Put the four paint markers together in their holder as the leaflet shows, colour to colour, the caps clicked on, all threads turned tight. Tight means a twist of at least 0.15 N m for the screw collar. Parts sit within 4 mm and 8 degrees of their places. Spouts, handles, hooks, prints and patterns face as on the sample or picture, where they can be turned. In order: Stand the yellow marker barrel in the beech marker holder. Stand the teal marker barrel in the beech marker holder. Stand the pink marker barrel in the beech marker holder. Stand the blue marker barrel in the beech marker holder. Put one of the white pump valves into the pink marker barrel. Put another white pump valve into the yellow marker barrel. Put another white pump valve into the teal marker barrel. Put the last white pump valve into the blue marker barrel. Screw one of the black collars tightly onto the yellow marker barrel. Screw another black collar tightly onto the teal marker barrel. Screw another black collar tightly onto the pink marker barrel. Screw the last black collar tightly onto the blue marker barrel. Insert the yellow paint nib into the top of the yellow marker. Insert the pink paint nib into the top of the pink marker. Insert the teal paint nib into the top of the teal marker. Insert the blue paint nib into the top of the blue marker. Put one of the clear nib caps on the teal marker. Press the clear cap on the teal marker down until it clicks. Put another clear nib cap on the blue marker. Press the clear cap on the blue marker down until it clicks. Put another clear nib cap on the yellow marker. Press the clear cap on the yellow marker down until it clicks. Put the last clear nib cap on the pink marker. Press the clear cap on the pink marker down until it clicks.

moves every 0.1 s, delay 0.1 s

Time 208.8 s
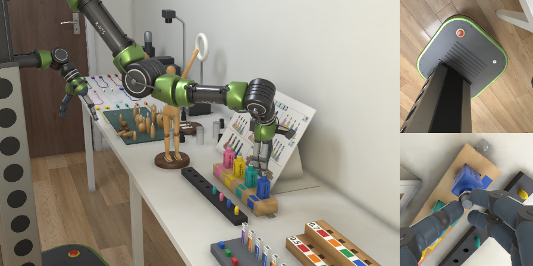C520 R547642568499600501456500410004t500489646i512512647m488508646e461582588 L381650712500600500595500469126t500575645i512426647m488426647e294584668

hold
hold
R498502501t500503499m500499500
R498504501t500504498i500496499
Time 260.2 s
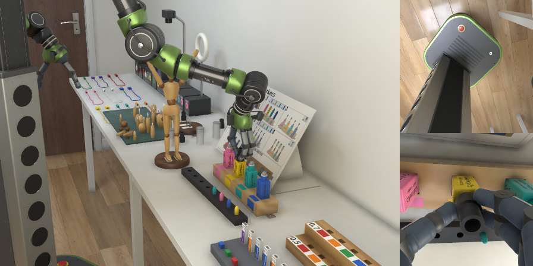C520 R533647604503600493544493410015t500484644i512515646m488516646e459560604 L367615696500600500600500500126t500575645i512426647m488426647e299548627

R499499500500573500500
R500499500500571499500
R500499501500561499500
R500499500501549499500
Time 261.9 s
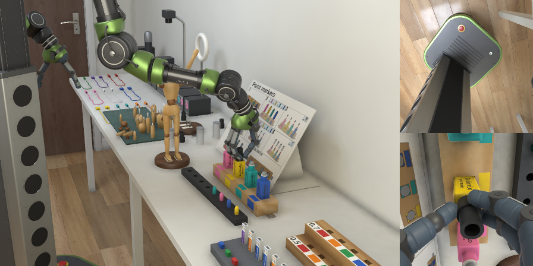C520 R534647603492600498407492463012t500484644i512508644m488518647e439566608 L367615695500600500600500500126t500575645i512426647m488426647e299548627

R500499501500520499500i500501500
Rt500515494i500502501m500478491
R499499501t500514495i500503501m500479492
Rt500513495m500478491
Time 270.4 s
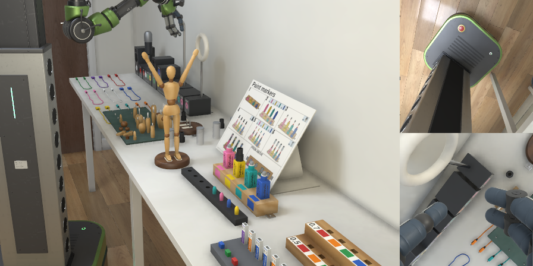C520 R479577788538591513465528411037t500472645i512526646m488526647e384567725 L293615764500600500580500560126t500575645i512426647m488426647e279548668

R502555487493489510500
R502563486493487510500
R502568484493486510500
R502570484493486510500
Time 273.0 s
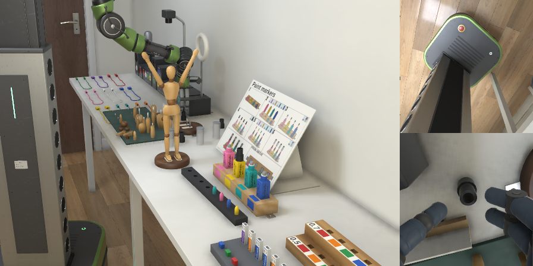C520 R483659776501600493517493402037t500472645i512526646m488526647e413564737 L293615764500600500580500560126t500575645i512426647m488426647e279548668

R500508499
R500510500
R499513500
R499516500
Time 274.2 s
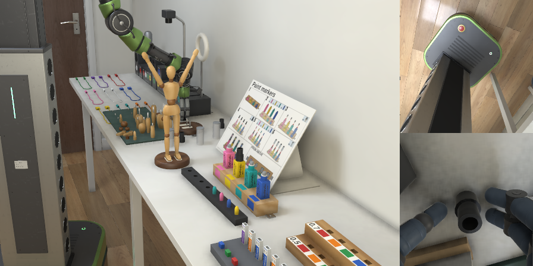C520 R484670775501600493516493402037t500472645i512526646m488526647e421561740 L293615764500600500580500560126t500575645i512426647m488426647e279548668

hold
Rt500504500i500496500m500495499
Rt500511500i500489500m500488499
Rt500511500i500489500
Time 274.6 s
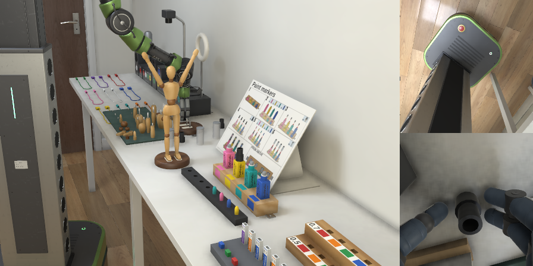C520 R484670775501600493516493402032t500475645i512524646m488524647e421561740 L293615764500600500580500560126t500575645i512426647m488426647e279548668

Rt500503499i500498499m500497499
Rt500507497i500495498m500494498
Rt500513495i500491497m500490497
Rt500513495i500490497m500489497
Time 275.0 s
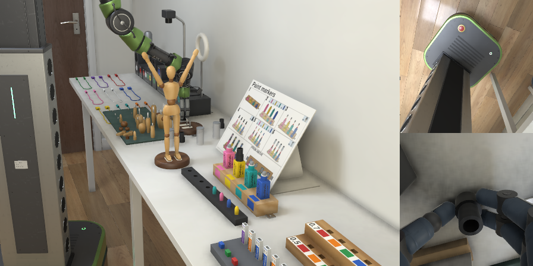C520 R484670775501600493516493402018t500482644i512517646m488517646e421561740 L293615764500600500580500560126t500575645i512426647m488426647e279548668

hold
Ri500490497m500488496
hold
Rt500511496
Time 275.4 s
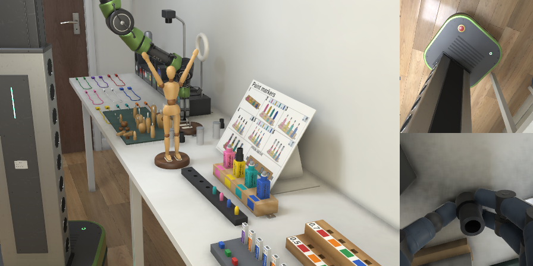C520 R484670775501600493516493402016t500483644i512516646m488516646e421561740 L293615764500600500580500560126t500575645i512426647m488426647e279548668

hold
hold
R499492499500498500500
R499484499500495499500
R499476498501488499500
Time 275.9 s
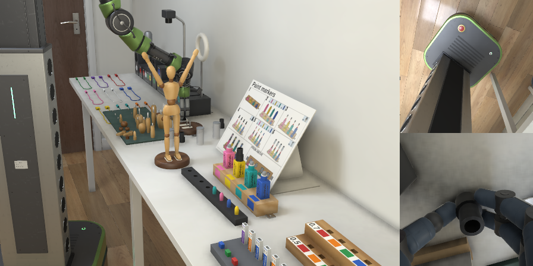C520 R484670775501600493517493402016t500483644i512516646m488516646e421561740 L293615764500600500580500560126t500575645i512426647m488426647e279548668

R498472497501481498500
R498470496501473497500
R497469495500469497500
R496470495500466496500
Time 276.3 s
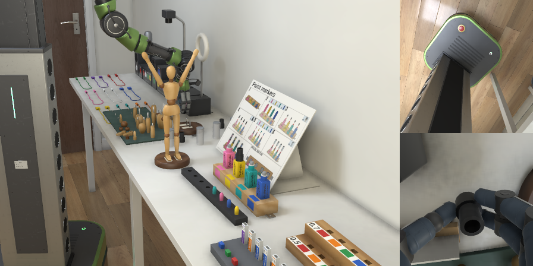C520 R484661774505600495538493408016t500483644i512516646m488516646e416563737 L293615764500600500580500560126t500575645i512426647m488426647e279548668

R495471495500466496500
R494474495499465496500
R494475496498465496500
R493478497498465495500
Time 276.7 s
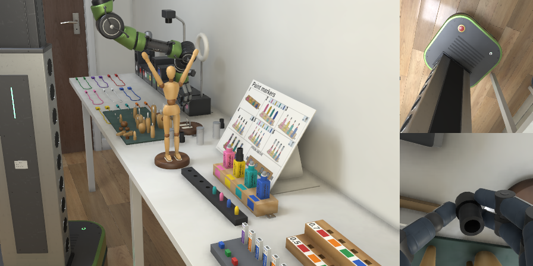C520 R483652773512599498569490429016t500483644i512516646m488516646e412564736 L293615764500600500580500560126t500575645i512426647m488426647e279548668

R493479498497466495500
R494480499497466495500
R494480499496466495500
R495481500496466494500
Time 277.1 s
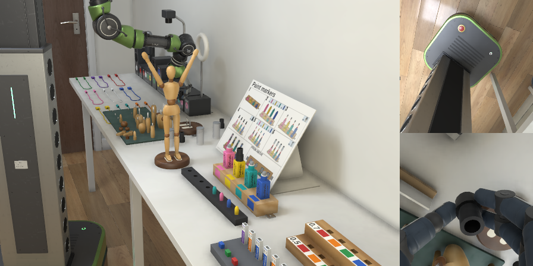C520 R481645772518598501590484461016t500483644i512516646m488516646e409565736 L293615764500600500580500560126t500575645i512426647m488426647e279548668

R496481500496466493500
R497481501496466492500
R497482502496466492500
R497482502496467491500
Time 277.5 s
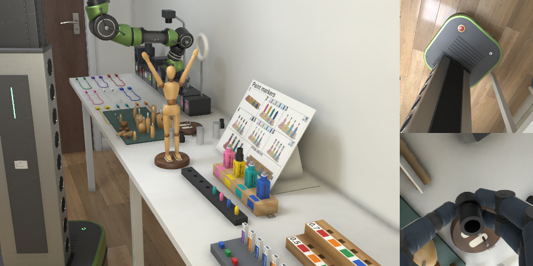C520 R480639773525597505597475498016t500483644i512516646m488516646e406565736 L293615764500600500580500560126t500575645i512426647m488426647e279548668

R498482503496467491500
R498480503496467490500
R498479503495467490500
R498477503495467490500
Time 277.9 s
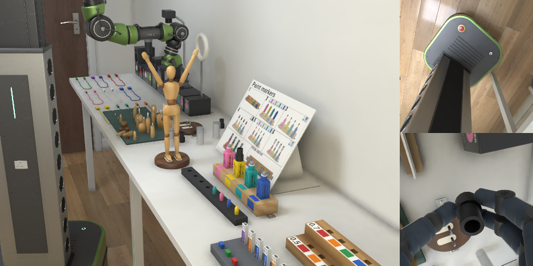C520 R480632774533594512585465538016t500483644i512516646m488516646e400566734 L293615764500600500580500560126t500575645i512426647m488426647e279548668

R498475503495467490500
R498472502495467491500
R498469503494467491500
R497466503493467492500
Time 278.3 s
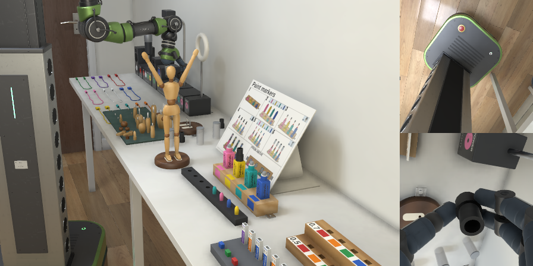C520 R479624775537591520561460568016t500483644i512516646m488516646e395567732 L293615764500600500580500560126t500575645i512426647m488426647e279548668

R497463504492467492500t500510497i500490496
R496460504492467492500
R496457504492467492500
R496455505492467492500
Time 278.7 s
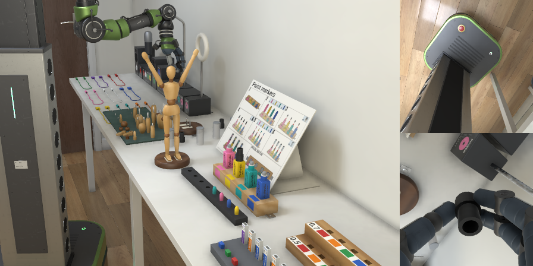C520 R479613776536590525533463587016t500482645i512515645m488515646e393567731 L293615764500600500580500560126t500575645i512426647m488426647e279548668

R496455505492467491500
R495454505492468490500
R495454505494468489500
R495454505495468487500
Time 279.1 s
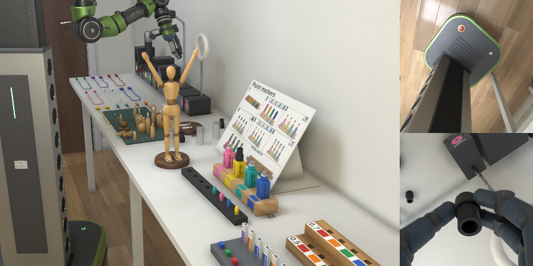C520 R477596778535588531491470595016t500482645i512515645m488515646e390567729 L293615764500600500580500560126t500575645i512426647m488426647e279548668

R496456505496469487500
R496460504497472487500
R497465503498476488500
R497473502499481490500
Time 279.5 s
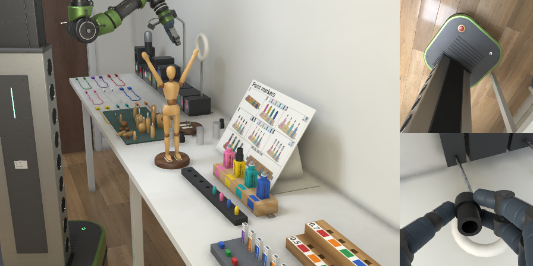C520 R476584780536585538460477589016t500482645i512515645m488515646e387567727 L293615764500600500580500560126t500575645i512426647m488426647e279548668

R498480502500487492500
R499488501500492495500
hold
hold
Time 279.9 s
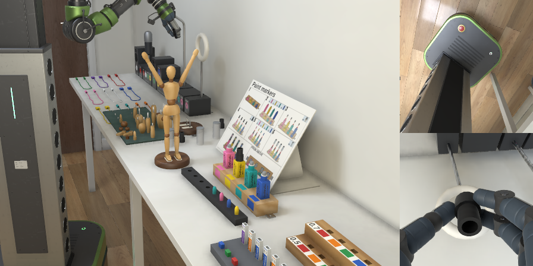C520 R476578781537583543446481582016t500482645i512515645m488515646e384567725 L293615764500600500580500560126t500575645i512426647m488426647e279548668

hold
hold
B497498496
B487494486
B474487471
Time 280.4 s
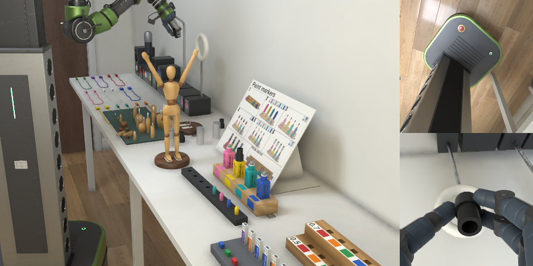C520 R476578780537582543445482582016t500482645i512515645m488515646e384567724 L293615764500600500580500560126t500575645i512426647m488426647e279548668

B460481457
B451477446
B445475440
B444475439
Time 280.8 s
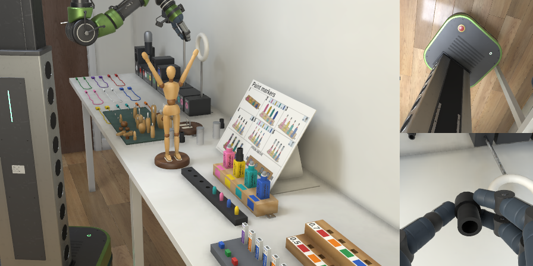C520 R490578750541583538455482587016t500482645i512515645m488515646e392567704 L306615755500600499586500550126t500575645i512426647m488426647e282548660

B448476443
B456480451
B468485463
B482492479
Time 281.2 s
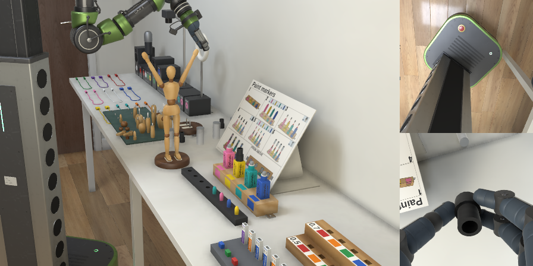C520 R506578700547582532470481593016t500482645i512515645m488515646e402567673 L325614735499600500594500535126t500575645i512426647m488426647e286548648

B492495490
B492491487
B482480472
B471470456
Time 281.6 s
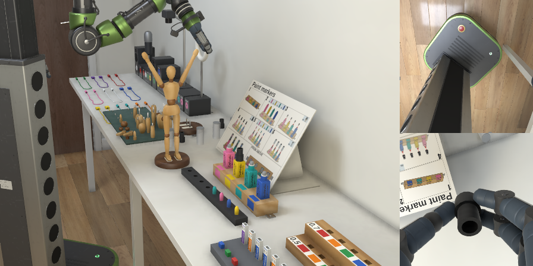C520 R508578688549582529474482595016t500482645i512515645m488515646e404567664 L330615731500600500595500531126t500575645i512426647m488426647e287548645

B462461445
B457457438
B456456437
B459459440
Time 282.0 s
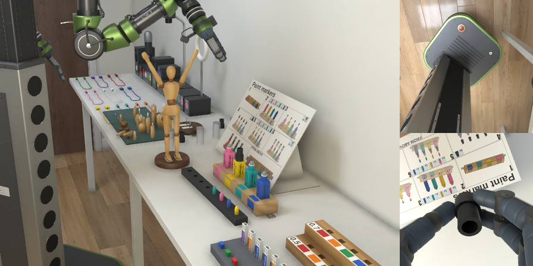C520 R522578638553582521491481598016t500482645i512515645m488515646e414567630 L353614712499600500599501514126t500575645i512426647m488426647e295548633

B465465449
B474474461
B485485476
hold
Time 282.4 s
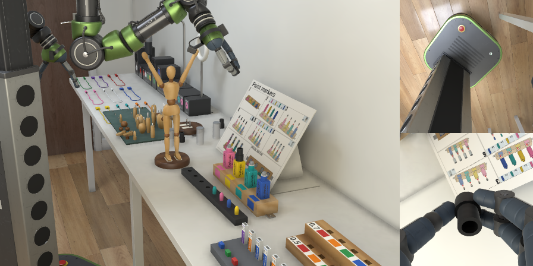C520 R525578598555582514504481598016t500482645i512515645m488515646e417567608 L368614694499600500600501500126t500575645i512426647m488426647e301548625

R500500505
hold
hold
hold
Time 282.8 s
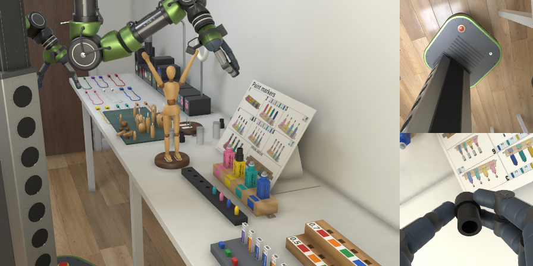C520 R524578598555582512505482598016t500482645i512515645m488515646e417567608 L368615695500600500600500500126t500575645i512426647m488426647e300548626

hold
hold
hold
hold
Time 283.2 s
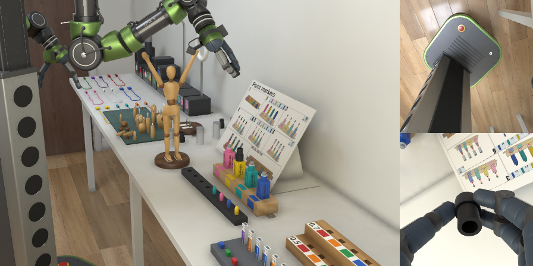C520 R525578597555582513505481598016t500482645i512515645m488515646e418567608 L369615694500600500600500500126t500575645i512426647m488426647e300548626

hold
R501504500499497502500
R503510497497494505500
R507520494495488509500
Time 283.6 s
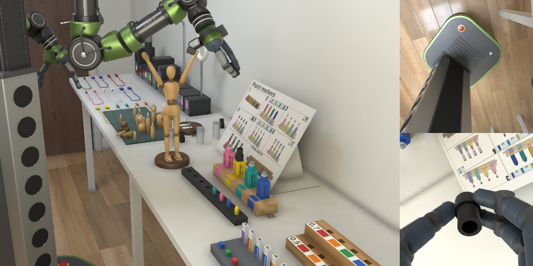C520 R525578598555583513505482598016t500482645i512515645m488515646e418567608 L368615694500600500600500500126t500575645i512426647m488426647e300548626

R510528492492483513500
R514538490490477516500
R517545488489472518500
R518552486488468518500
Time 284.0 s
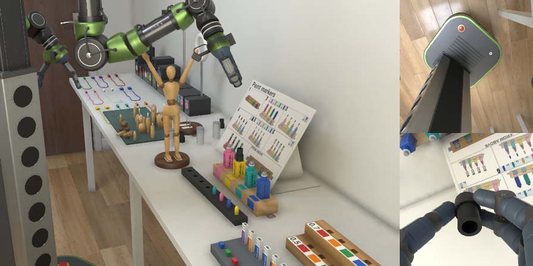C520 R527586595542590515490489599016t500482645i512515645m488515646e423567608 L368615694500600500600500500126t500575645i512426647m488426647e300548626

R519556485489465517500
R520559484489464516500
R520561484490463515500
R520564484491462513500
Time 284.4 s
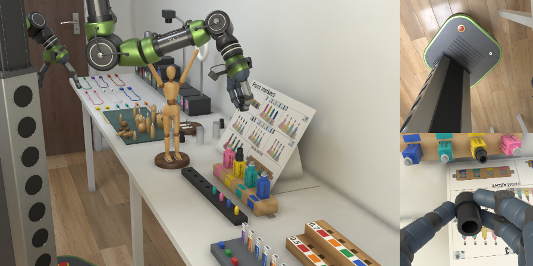C520 R533604591517598514456495590016t500482645i512515645m488515646e432567607 L369615694500600500600500500126t500575645i512426647m488426647e300548626

R518565486493463512500
R515561489495467510500
R510554492496474508500
R506542496497483505500
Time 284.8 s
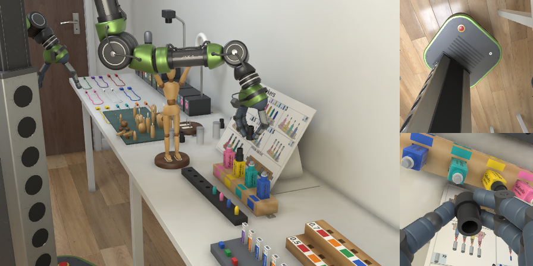C520 R539625586497600509424492565016t500482645i512515645m488515646e442565605 L369615694500600500600500500126t500575645i512426647m488426647e300548626

R502530498
R499517499
R499507500500499499500
Rt500512496i500492497m500489495
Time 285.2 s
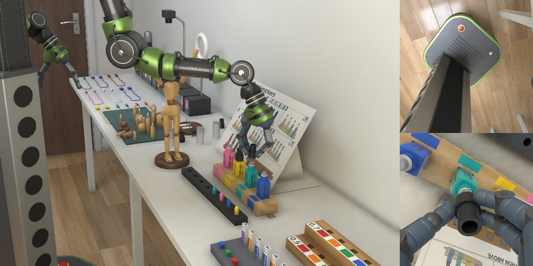C520 R541638584491599505416490553016t500482645i512515645m488515646e447564604 L369615694500600500600500500126t500575645i512426647m488426647e300548626

hold
hold
R499500501499500499500
R499501502499500498500
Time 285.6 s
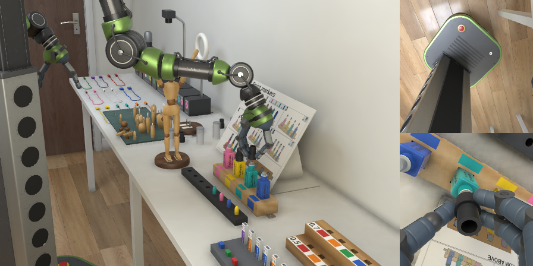C520 R540638585492600505416490553016t500482645i512515645m488515646e447564604 L369615694500600500600500500126t500575645i512426647m488426647e300548626

R498503503498500497500
R498504503
R498506502499500498500
R499507501
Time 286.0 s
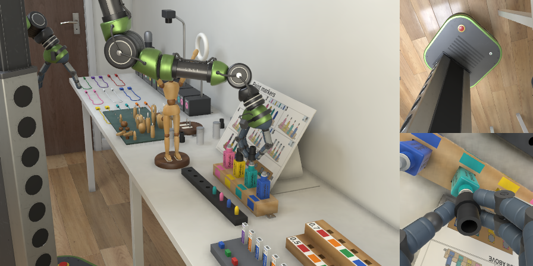C520 R540639585494600504416493553016t500482645i512515645m488515645e445565605 L369615694500600500600500500126t500575645i512426647m488426647e300548626

R499510501
R499512501
R499513501
R499513500
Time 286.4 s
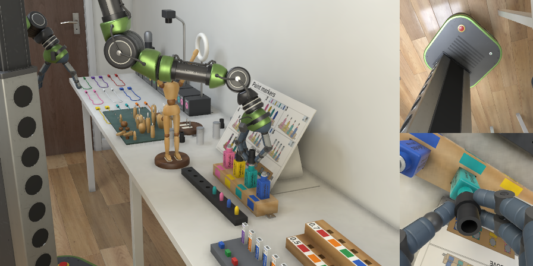C520 R540642585495600504416494553016t500482645i512515645m488515645e445565605 L369615694500600500600500500126t500575645i512426647m488426647e300548626

R499512500
R499509500
R499505500
hold
